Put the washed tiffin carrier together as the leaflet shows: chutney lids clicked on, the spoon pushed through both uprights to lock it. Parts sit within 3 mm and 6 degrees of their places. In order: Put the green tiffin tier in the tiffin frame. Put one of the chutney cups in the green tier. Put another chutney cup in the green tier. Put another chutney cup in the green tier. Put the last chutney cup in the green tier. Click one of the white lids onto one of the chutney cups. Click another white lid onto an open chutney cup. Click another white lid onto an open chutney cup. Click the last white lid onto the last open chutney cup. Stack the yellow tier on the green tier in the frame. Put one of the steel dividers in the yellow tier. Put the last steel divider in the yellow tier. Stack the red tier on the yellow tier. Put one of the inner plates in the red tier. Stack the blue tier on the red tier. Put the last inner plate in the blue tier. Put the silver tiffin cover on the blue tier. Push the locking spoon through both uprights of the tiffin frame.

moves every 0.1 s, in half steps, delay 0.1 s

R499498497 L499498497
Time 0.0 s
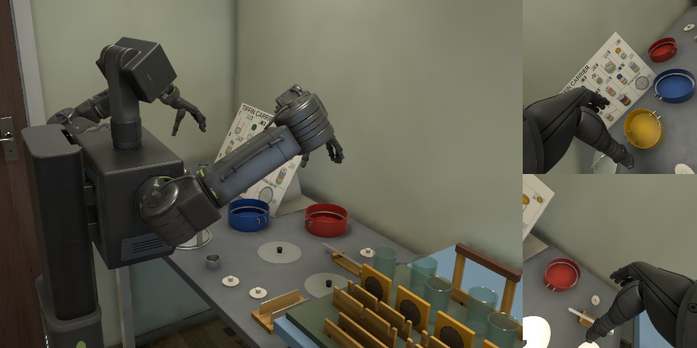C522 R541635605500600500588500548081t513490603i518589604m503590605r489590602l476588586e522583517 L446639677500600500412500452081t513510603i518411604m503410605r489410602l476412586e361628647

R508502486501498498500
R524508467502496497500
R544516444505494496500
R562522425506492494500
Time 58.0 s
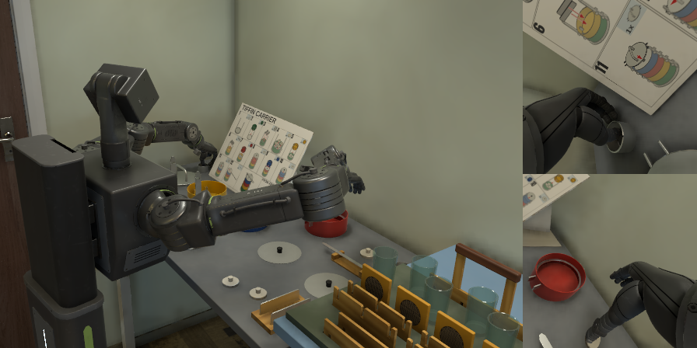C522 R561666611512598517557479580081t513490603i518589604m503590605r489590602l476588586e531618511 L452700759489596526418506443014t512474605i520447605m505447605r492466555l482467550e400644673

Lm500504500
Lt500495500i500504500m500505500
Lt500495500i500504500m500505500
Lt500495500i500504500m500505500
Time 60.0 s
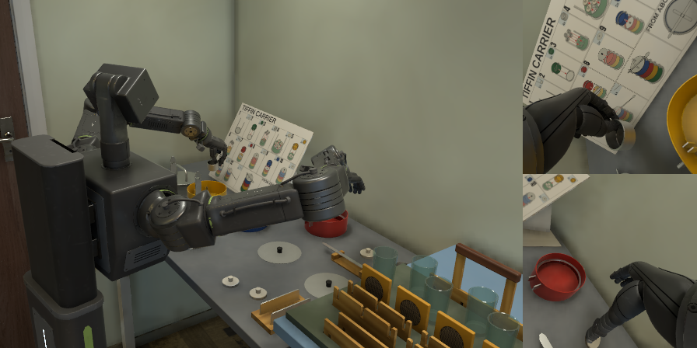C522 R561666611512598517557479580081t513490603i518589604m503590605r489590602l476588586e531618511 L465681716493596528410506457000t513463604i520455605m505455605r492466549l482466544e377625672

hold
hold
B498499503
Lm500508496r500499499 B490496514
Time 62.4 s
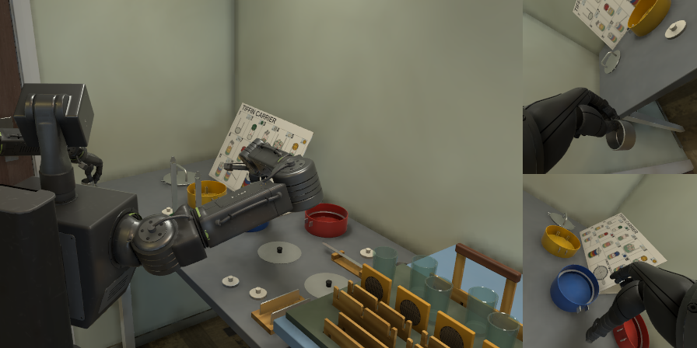C522 R501666626503598520513479597081t513490603i518589604m503590605r489590602l476588586e521618523 L367681673481596520441505420000t513463605i521455605m506455605r492464547l482465543e309625593

hold
hold
L521498475500504500500i498508497
L543500453498506499500
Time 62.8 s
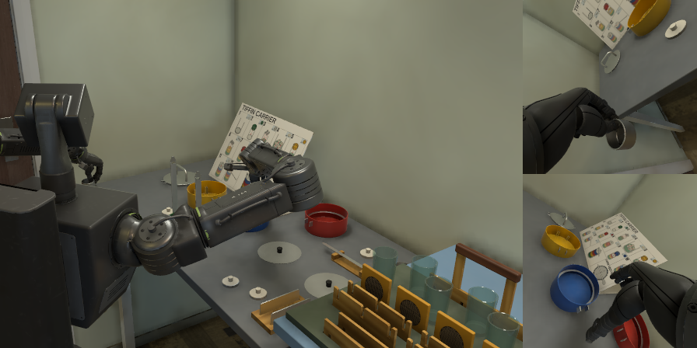C522 R501666626503598520513479597081t513490603i518589604m503590605r489590602l476588586e521618523 L367681673481596520441505420000t513463605i519454605m506455605r492464547l482465543e309625593

L570500427497510501500
L583500412497512501500
L593502404496514500500e522484510
L597502401496514500500
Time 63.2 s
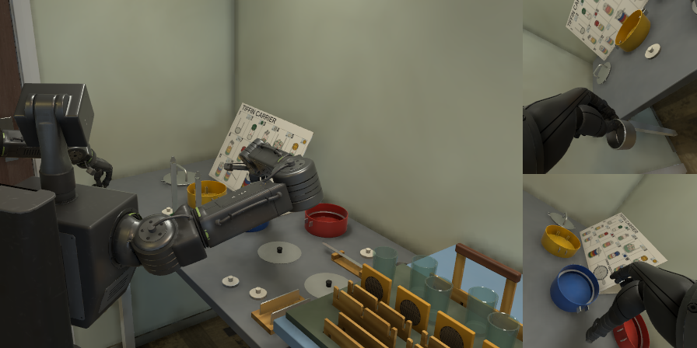C522 R501666626503598520513479597081t513490603i518589604m503590605r489590602l476588586e521618523 L379681661482596521436504423000t513463605i519454605m506455605r492464547l482465543e310625593

L598502399496514500500
L596502398496514500500
L595502400496514500500e552484526
L595502400496514500500e558482527
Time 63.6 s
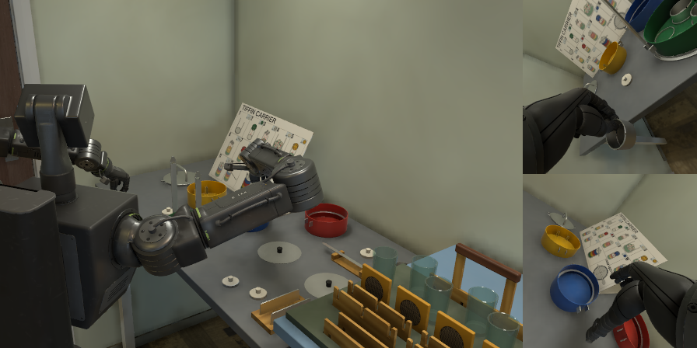C522 R501666626503598520513479597081t513490603i518589604m503590605r489590602l476588586e521618523 L396681644484597520430503429000t513463605i519454605m506455605r492464547l482465543e315622596

L595502400496516500500e567482527
L597502401494516499500e575484527
L599502409494516499500e586486527
L600502424496516500500e594490525
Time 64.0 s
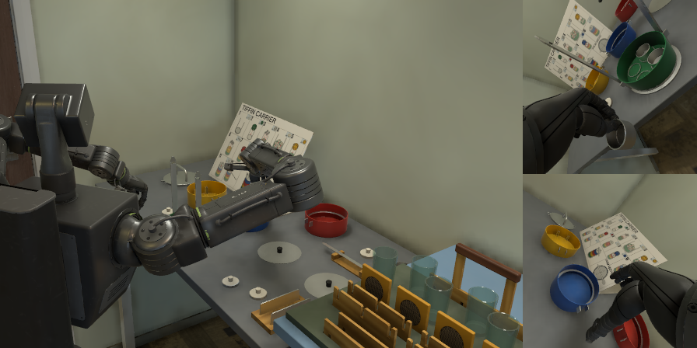C522 R501666626503598520513479597081t513490603i518589604m503590605r489590602l476588586e521618523 L413682627485597519424501436000t513463605i519454605m506455605r492464547l482465543e327619600

L600502454e596492521
L599500485498506499500
L591500518
L580498537
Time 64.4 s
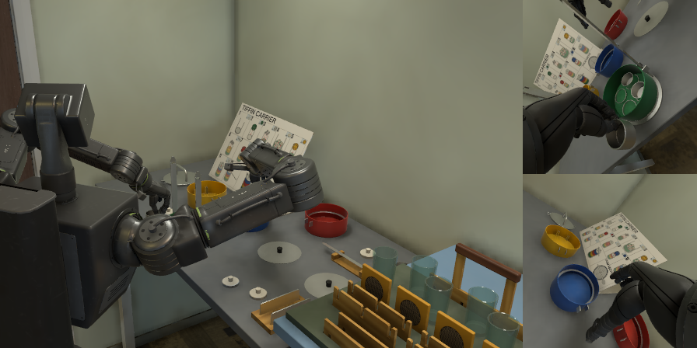C522 R501666626503598520513479597081t513490603i518589604m503590605r489590602l476588586e521618523 L431683619486597518420499440000t513463605i519454605m506455605r492464547l482465543e344617604

L564498542
L550498538
L530498524
hold
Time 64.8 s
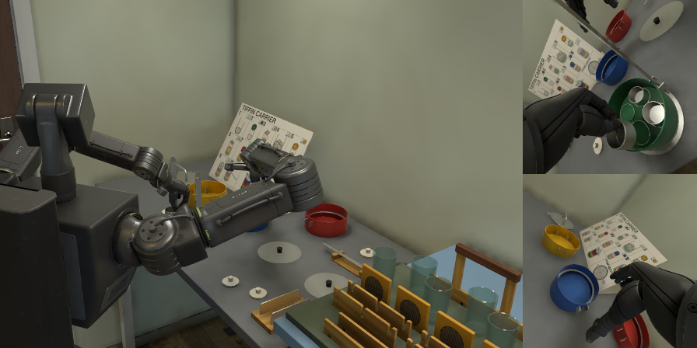C522 R501666626503598520513479597081t513490603i518589604m503590605r489590602l476588586e521617523 L442683626486597518420499440000t513463605i519454605m506455605r492464547l482465543e356619605

hold
hold
hold
Lt500483493i499508497
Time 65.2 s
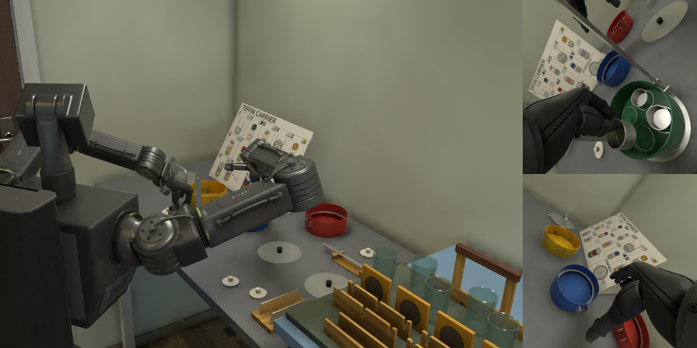C522 R501666626503598520513479597081t513490603i518589604m503590605r489590602l476588586e521617523 L444683627487597518420500440000t513463605i519454605m506455605r492464547l482465543e357620605

L497498501
L495498501
hold
hold
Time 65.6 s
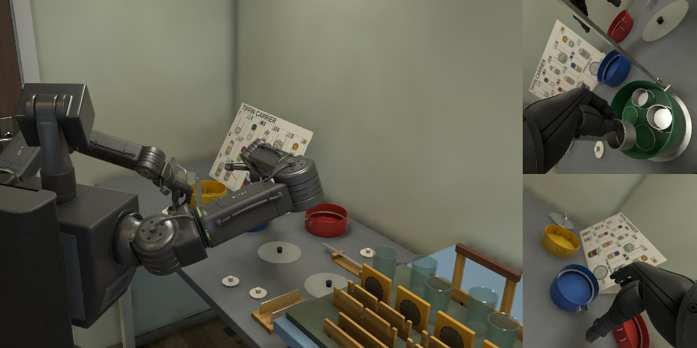C522 R501666626503598520513479597081t513490603i518589604m503590605r489590602l476588586e521618523 L443682627487597518420500440000t513463605i520455605m506455605r492464547l482465543e357620605

hold
hold
L497516501497500501500
L497534501493500500500e507516504
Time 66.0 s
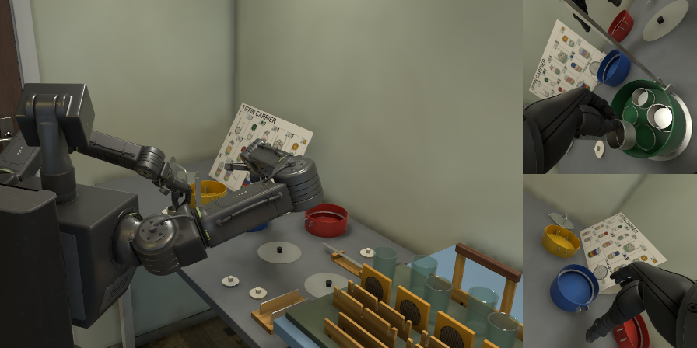C522 R501666626503598520513479597081t513490603i518589604m503590605r489590602l476588586e521618523 L443683627487597518420500440000t513463605i520455605m506455605r492464547l482465543e357620605

L497548501489500503500
L497552501490500506500
L497546501492500507500
L498538499494500506500
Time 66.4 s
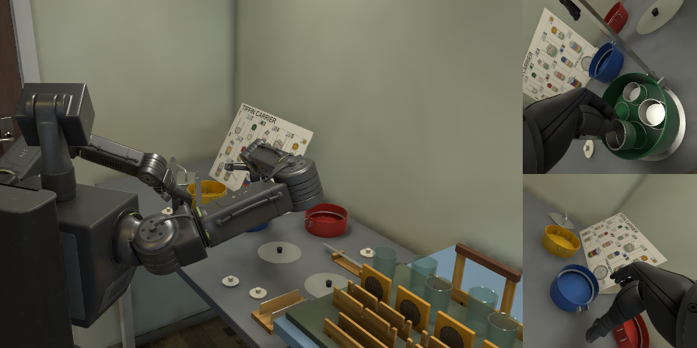C522 R501666626503598520513479597081t513490603i518589604m503590605r489590602l476588586e521617523 L443691628484598512420495441000t513463605i520455605m506455605r492464547l482465543e358623606

L498526499
L498518499
L499512502502500497500
L502506501504500493500
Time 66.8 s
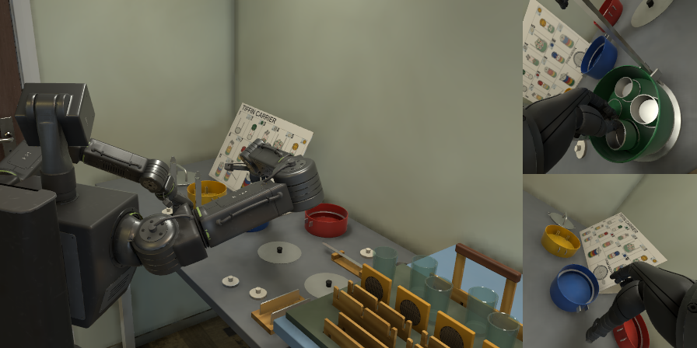C522 R501666626503598520513479597081t513490603i518589604m503590605r489590602l476588586e521617523 L443696628482598511420492441000t513463605i520455605m506455605r492464547l482465543e360626607

L500502500507500492500
L497502498507500492500
L495502497507500492500
L495504497504500493500
